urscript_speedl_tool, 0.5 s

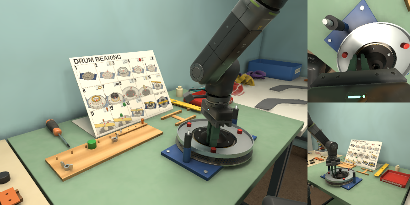R 187 336 588, 0 100 0, -18 0 98, 12. Base. Camera 1239, 1 34 94, 100 -2 0

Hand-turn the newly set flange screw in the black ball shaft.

speedl(in_tool([-0.005, -0.008, -0.005, 0.00, -0.01, -1.50]), a=5)
rq_move(226)
set_base([0.000, 0.000, 0.000])
